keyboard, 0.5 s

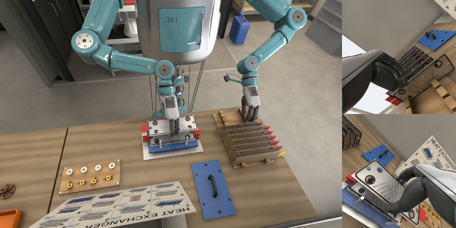R 16 592 408, -1 100 -1, 16 0 -99, 71, tips 16 4 125, 24 90 125, 6 90 125. L 343 614 466, 5 96 -26, -16 26 95, 13, tips 15 -33 125, 24 -61 125, 7 -61 125. Base. Camera 733, 1 79 62, 100 -2 0

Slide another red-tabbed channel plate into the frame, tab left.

R> f5 q1 x15 L> f8 w1
